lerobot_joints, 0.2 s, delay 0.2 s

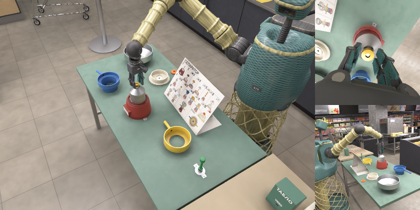R joints 163 52 4 102 -56 -69 115, 652 -564 239, 0 0 -100, 98 -21 0, 44. Torso joints 541. Base. Camera 1439 263 1192, -54 -45 -71, -65 76 0
{"j1.pos": 162.8, "j2.pos": 52.4, "j3.pos": 4.0, "j4.pos": 101.6, "j5.pos": -56.1, "j6.pos": -69.1, "j7.pos": 114.6, "grip.pos": 39, "t1.pos": 541.0, "forward.pos": 0.0, "left.pos": 0.0, "turn_left.pos": 0.0}

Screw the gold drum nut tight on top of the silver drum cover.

{"j1.pos": 161.1, "j2.pos": 59.0, "j3.pos": 11.2, "j4.pos": 101.6, "j5.pos": -62.5, "j6.pos": -75.2, "j7.pos": 70.0, "grip.pos": 39, "t1.pos": 542.3, "forward.pos": 0.0, "left.pos": 0.0, "turn_left.pos": 0.0}
